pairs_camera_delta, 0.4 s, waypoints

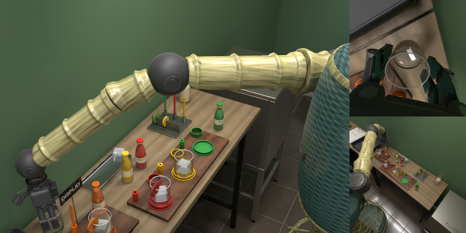R -403 322 1358, 6 81 59, -31 -55 78, 69. Base. Camera 1946, 0 -82 -57

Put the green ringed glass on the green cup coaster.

position x=+0 y=-75 z=-52 rotation rx=+0.0 ry=-0.1 rz=+0.1 grip=-10 | base forward=+0 left=+0 turn_left=+0.0
